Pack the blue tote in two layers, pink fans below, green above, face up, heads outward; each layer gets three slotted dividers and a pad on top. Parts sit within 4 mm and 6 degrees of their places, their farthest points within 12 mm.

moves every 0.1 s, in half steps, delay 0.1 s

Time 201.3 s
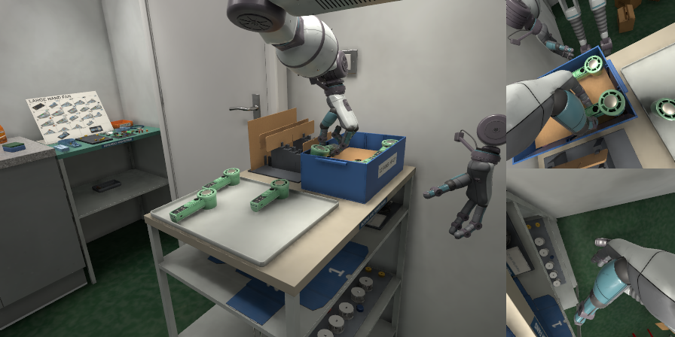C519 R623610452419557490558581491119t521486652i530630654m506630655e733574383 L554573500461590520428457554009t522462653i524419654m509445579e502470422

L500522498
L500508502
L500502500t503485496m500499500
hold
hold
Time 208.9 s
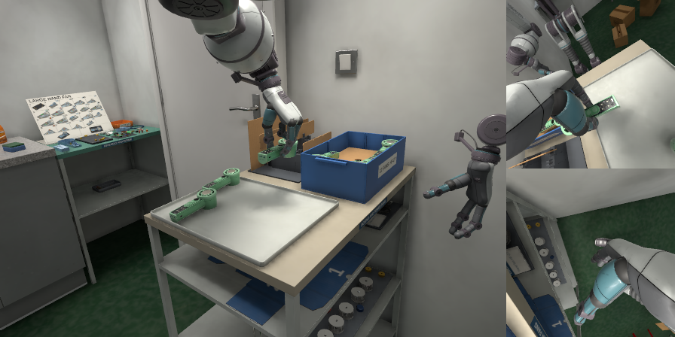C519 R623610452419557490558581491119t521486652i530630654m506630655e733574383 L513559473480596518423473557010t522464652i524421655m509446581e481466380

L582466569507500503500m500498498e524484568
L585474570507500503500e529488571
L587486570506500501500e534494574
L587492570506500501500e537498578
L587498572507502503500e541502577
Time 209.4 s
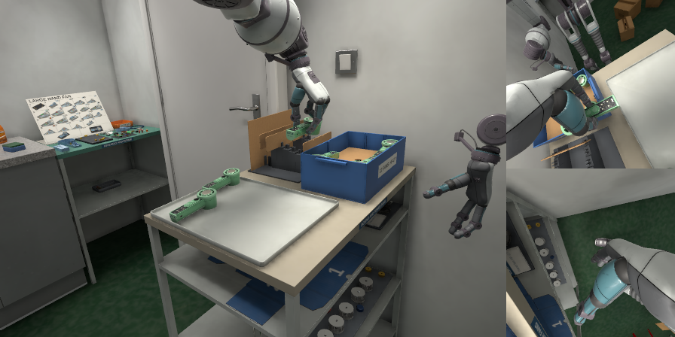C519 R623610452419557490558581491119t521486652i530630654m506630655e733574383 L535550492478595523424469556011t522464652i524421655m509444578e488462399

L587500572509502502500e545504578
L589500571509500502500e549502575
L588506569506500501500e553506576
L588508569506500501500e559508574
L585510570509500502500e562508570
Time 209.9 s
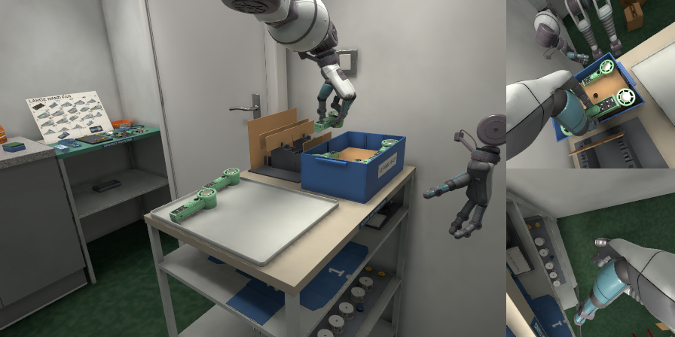C519 R623610452419557490558581491119t521486652i530630654m506630655e733574383 L559551511476593528425464555011t522464652i524421655m509444578e501463421

L579520565509502502500e560514564
L571530557506502501500e555522557
L548536538504500501500e540524538
L524534521504500501500e521520520
L506520507e507510504
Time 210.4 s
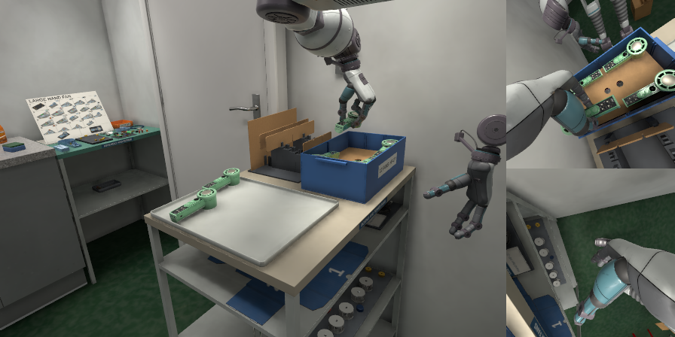C519 R623610452419557490558581491119t521486652i530630654m506630655e733574382 L579557527475591532425461554011t522464652i524421655m509444578e517467438

hold
L498498499
hold
hold
hold
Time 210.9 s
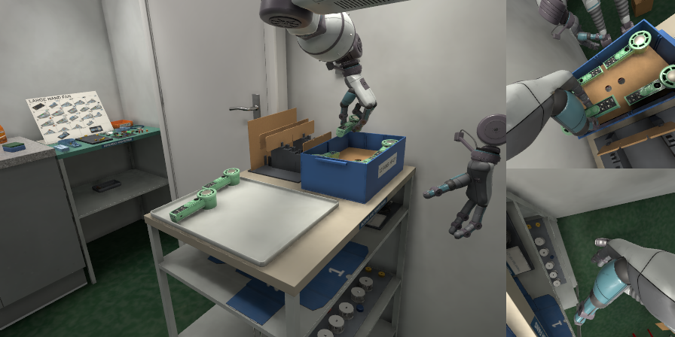C519 R623610452419557490558581491119t521486652i530630654m506630655e733574382 L579560528475591533426460553011t522464652i524421655m509444578e518469438

hold
hold
L500516500504500499500t503485496
L500534502506500501500
L501552504
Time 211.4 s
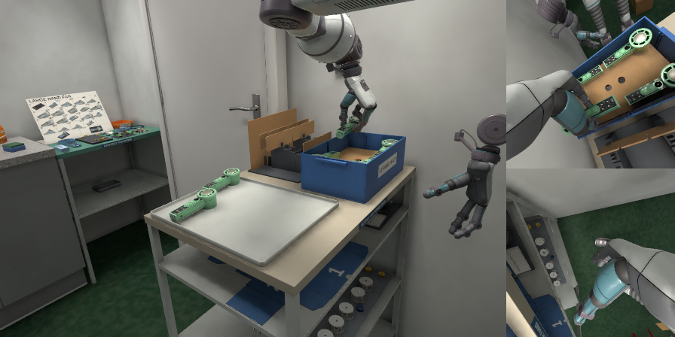C519 R623610452419557490558581491119t521486652i530630654m506630655e733574383 L579562528475590535426459553011t522464652i524421655m509444578e518469438

L501556504e508528506
L500554502e507526504
L499542502502500500500e505522503
L499528502
L500522500
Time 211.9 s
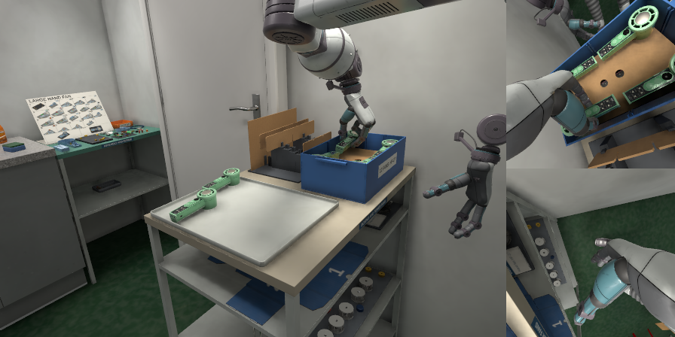C519 R623610452419557490558581491119t521486652i530630654m506630655e733574383 L579576530475590536426458552011t522464653i524421655m509444578e519477439

L500508500
hold
hold
L500500498t501492498i501508498
Lt501500500i500501500
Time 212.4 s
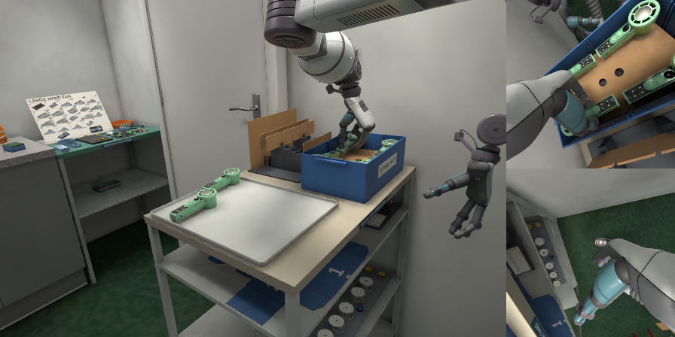C519 R623610452419557490558581491119t521486652i530630654m506630655e733574383 L579578530475590536426458552011t522464653i524421655m509444578e520479439

Lt500501500i500499500
hold
Lt500501500
L500500500t500501500i500499500
Lt500501500
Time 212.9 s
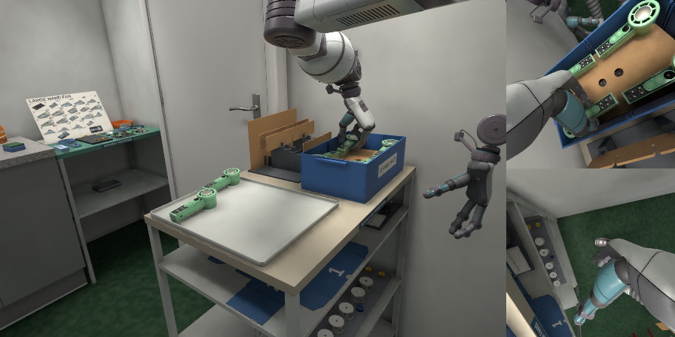C519 R623610452419557490558581491119t521486652i530630654m506630655e733574383 L579578530475590536426458552015t523466653i523418655m509444578e520479439

hold
L496500493500500502500
L489498478503500505500
L483496465506500509500
L482494459508498508500
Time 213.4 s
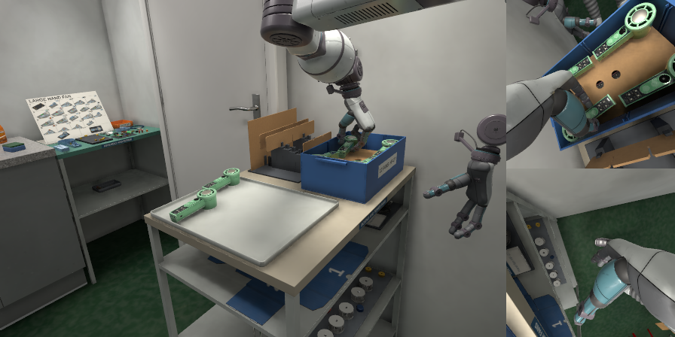C519 R623610452419557490558581491119t521486652i530630654m506630655e733574383 L578578527472588538427455551016t523467653i523417655m509444578e518478438

L481496463506498507500i500499500m500501502e472474478
L480498476503498505500t499500500m500501507e482478484
L480498492503500503500t499501500i499499500
L482498504m500500507
L489504507m500500503
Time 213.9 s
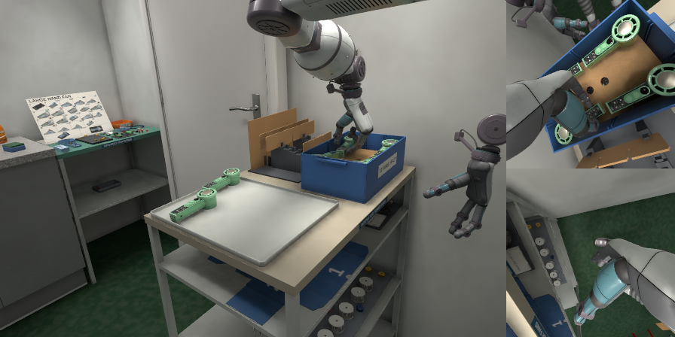C519 R623610452419557490558581491119t521486652i530630654m506630655e733574383 L572576520468585542429449548016t522467653i523416655m509445585e512472432

L495500505m500500503
L500490500m500500503
L503476497
L503458495m499500502
L501438494m499500502e492460492
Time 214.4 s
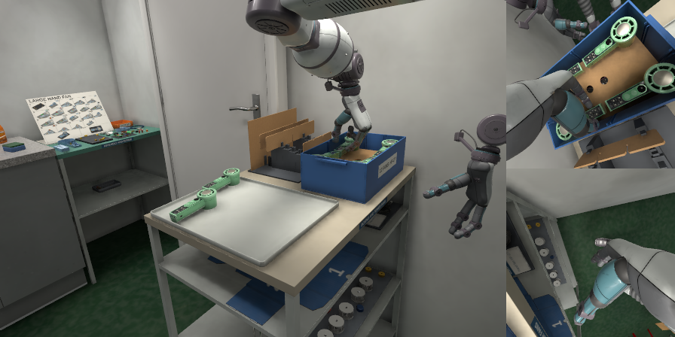C519 R623610452419557490558581491119t521486652i530630654m506630655e733574383 L572573521468585542429449548016t522468653i523416655m509445590e511472432

L477434483498500499500m500500502e478458476
L441446467493500496500i500499500m500500502e458470452
L411466453490500492500e443488435
L398476450490500492500e442494429
L395486449490500492500e448500428
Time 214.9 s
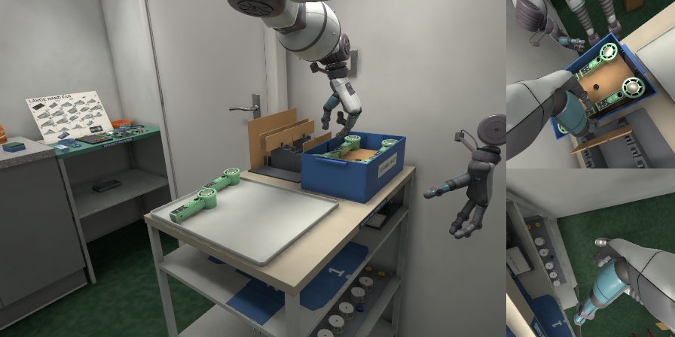C519 R623610452419557490558581491119t521486652i530630654m506630655e733574382 L558560513471588538427454551017t522468653i523415655m508445592e503464422

L398490450490500492500e454502429
L398492450490500494500e459504432
L397500448488500495500e462506437
L397500446488500493500e467506440
L395498449490500492500e472504441
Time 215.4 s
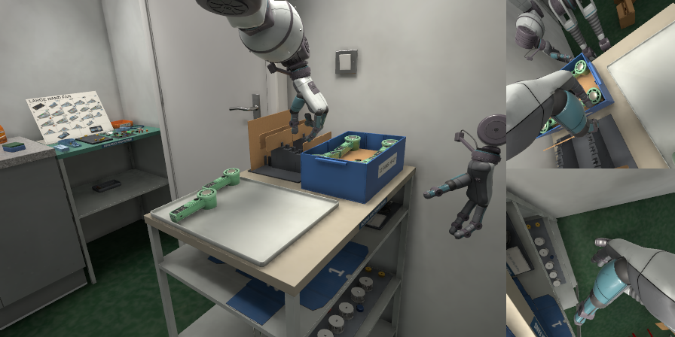C519 R623610452419557490558581491119t521486652i530630654m506630655e733574383 L531558498477593530425464555017t522468653i523415655m508445592e490464403

L396498451490500494500e477504446
L397504448488500495500e481508453
L399502448488500495500e482506457
L397500448488500495500e484504461
L400500450490502494500e488506466
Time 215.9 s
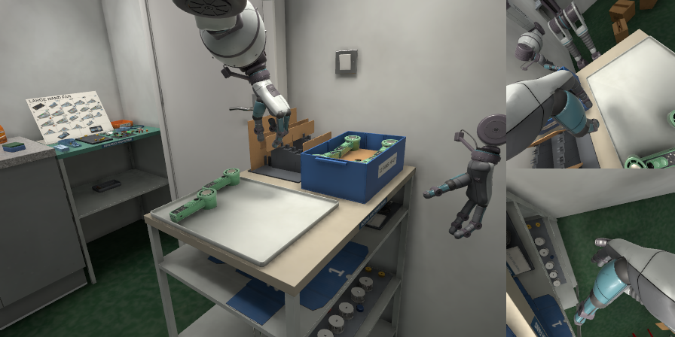C519 R623610452419557490558581491119t521486652i530630654m506630655e733574383 L503558484484596521423475558017t522468653i523415655m508445592e483466388

L398500450490502494500e491504471
L397506448488500495500e495508479
L400512450488500495500e496512484
L400514452490500494500e498514492
L400524450490500494500e499518502
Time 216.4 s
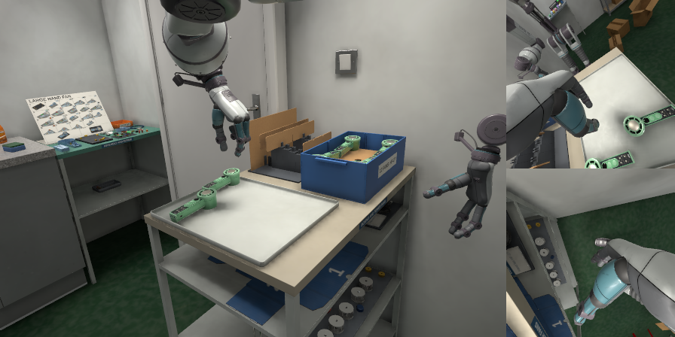C519 R623610452419557490558581491119t521486652i530630654m506630655e733574383 L475559470491599512422485561017t522468653i523415655m508445592e481468380

L403534453491500496500e502524510
L409550456489500496500e507536521
L423562463491500498500e509542531
L445580474494500499500e514550534
L466578486496502501500e516548533
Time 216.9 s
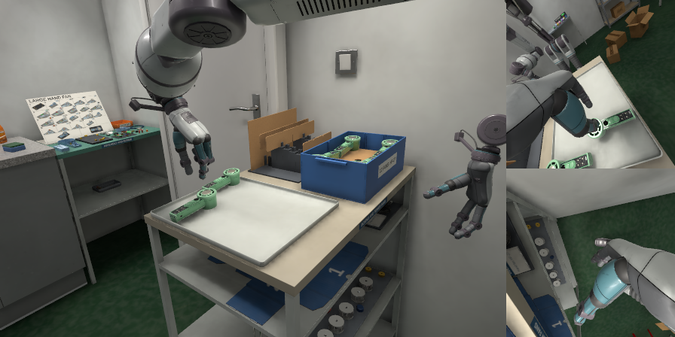C519 R623610452419557490558581491119t521486652i530630654m506630655e733574383 L452572457497600504421495561017t522468653i523415655m508445592e482476383

L486566495e512540526
L498542500e508522515
L502520501
hold
hold
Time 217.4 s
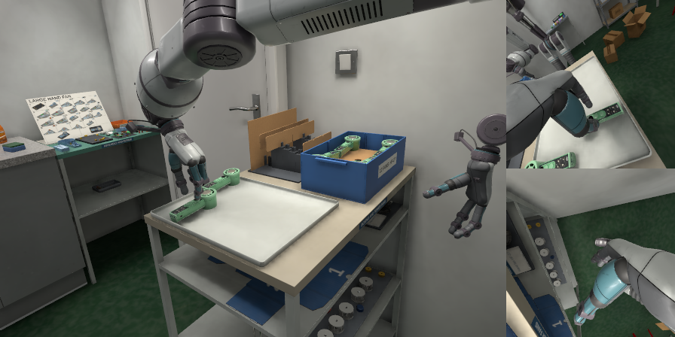C519 R623610452419557490558581491119t521486652i530630654m506630655e733574383 L448583456497600503422496562017t522468653i523415655m508445592e485485389

hold
hold
L500518502500498500500
L500536502
L500546500
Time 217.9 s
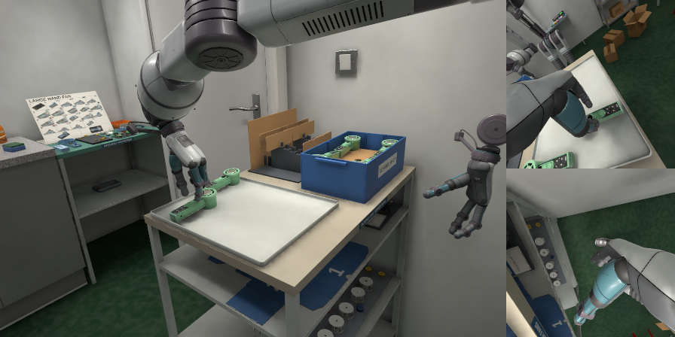C519 R623610452419557490558581491119t521486652i530630654m506630655e733574383 L449586456497600503421496562017t522468653i523415655m508445592e485486389

L498538500
L500524500
hold
hold
L502500500
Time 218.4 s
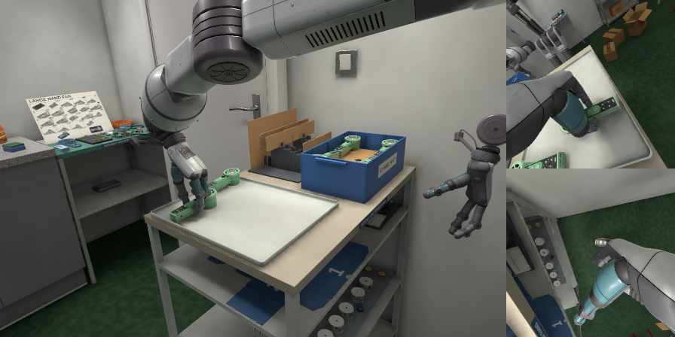C519 R623610452419557490558581491119t521486652i530630654m506630655e733574383 L448593456497600503421496562017t522468653i523415655m508445592e487492392

Li500502500
Lt500496501i501506500
hold
Lt500496500i501506500
Lt500499500i500501500
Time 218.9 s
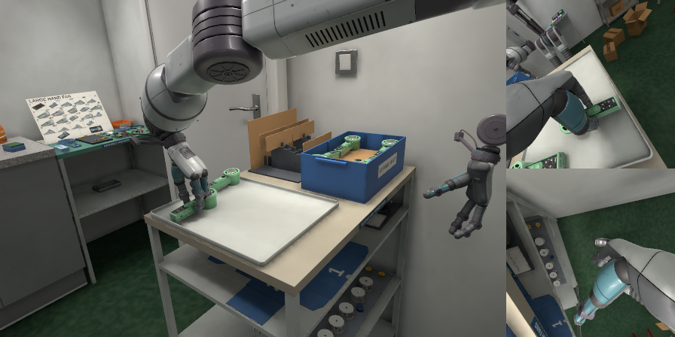C519 R623610452419557490558581491119t521486652i530630654m506630655e733574383 L449593456497600503421496562012t522465654i524420655m508445592e487491392

Lt500493498i501507498m500500499
Lt501486496i502513496m500501496
Lt501482494i502517494
L500496500t501483495m500500496
L500478500t501483495i502517495m500500496
L500454500m500500496e487468489
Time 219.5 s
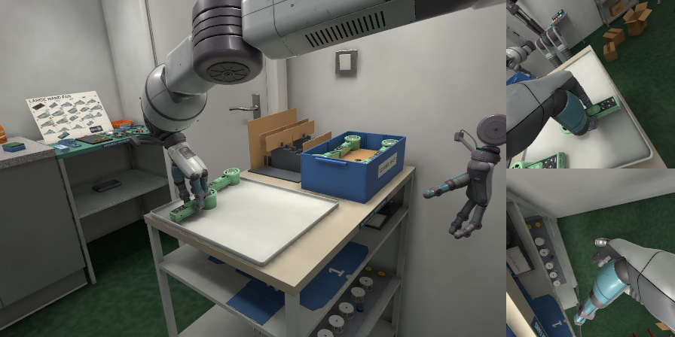C519 R623610452419557490558581491119t521486652i530630654m506630655e733574383 L449593456497600503421496562009t522463653i523422654m508446588e487491392

L502426501500496500500m500500496e483450481
L511406504500492498500e481446472
L529396508500480498500m500500496e480444458
L548400513500464498500e479448447
L564416520500450498500m500499497e481458439
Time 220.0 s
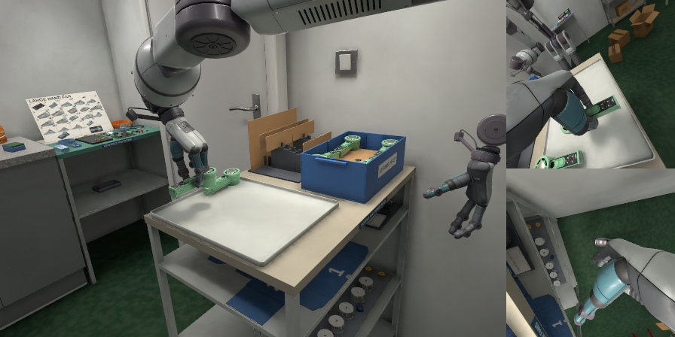C519 R623610452419557490558581491119t521486652i530630654m506630655e733574383 L452573457496600502417496555009t521463653i523422655m509446582e482479384

L577438523501440498500e480472435
L582460524501436498500e484480432
L582470524501434496500e486484433
L584484525503434495500e489490435
L584492525503434497500e491492434
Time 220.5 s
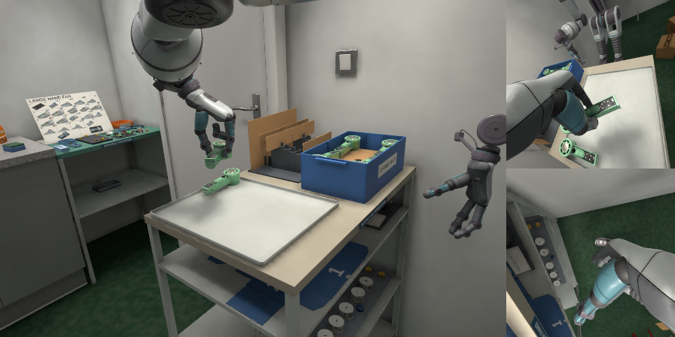C519 R623610452419557490558581491119t521486652i530630654m506630655e733574383 L472557463495600500400495505009t521463653i523422655m509445580e478470367

L584494525503434497500e493490438
L584498525503434497500e496490441
L584500525503434497500e497486453
L584500525504436499500e499478461
L577502523504440499500e500474475
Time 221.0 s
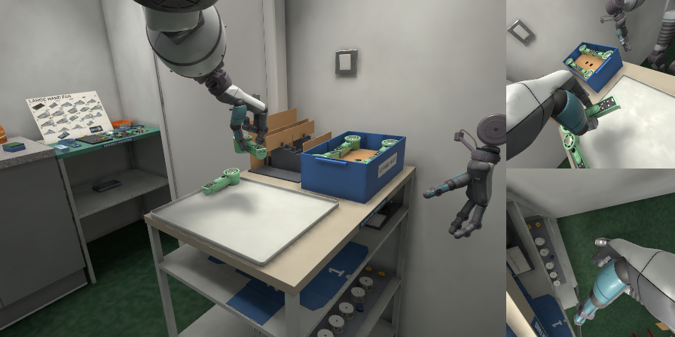C519 R623610452419557490558581491119t521486652i530630654m506630655e733574383 L494556470496600499416496446009t521463653i523422655m509445580e476466353

L571498522504446501500e502464489
L562500520504452501500e503458503
L556502518504458499500e505456513
L547500516502462500500
L544500514502464501500e505468521
